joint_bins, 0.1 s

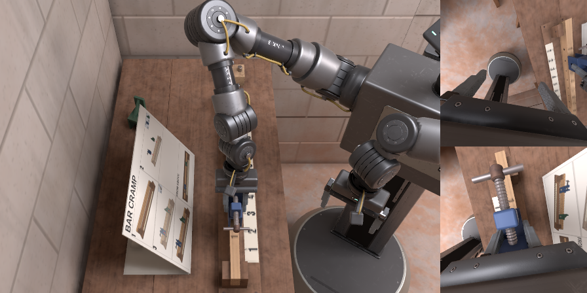R joints -40 134 17 134 -31 -6 -56, 428 -338 158, 24 16 -96, 56 -83 0, 38. L joints 136 -7 -103 103 -58 40 -154, 383 -62 330, 0 0 -100, 0 -100 0, 110. Torso joints 741. Base. Camera 959 -41 1251, -50 -33 -80, -55 83 1

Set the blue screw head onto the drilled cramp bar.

124 128 128 128 129 125 127 1 128 128 128 128 128 128 128 255 128 128 128 128
